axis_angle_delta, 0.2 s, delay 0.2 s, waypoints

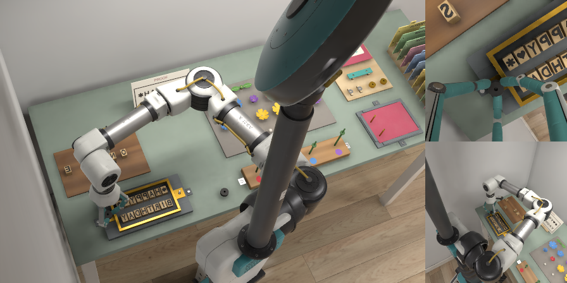R 392 170 37, 0 -1 -100, -97 -22 0, 19, tips 0 -16 198, 15 5 199, -12 10 198. Base. Camera -190 447 1572, 34 -39 -86, -61 -79 11

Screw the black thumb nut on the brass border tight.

position: 0.0 0.0 0.1; rotation: 0.00 0.01 -1.00 4.5; gripper: 2.0; thumb: 0.0 2.2 -0.8; index: -3.7 0.0 -1.4; middle: 2.2 -2.9 -1.4
base: 0.0 0.0 0.0
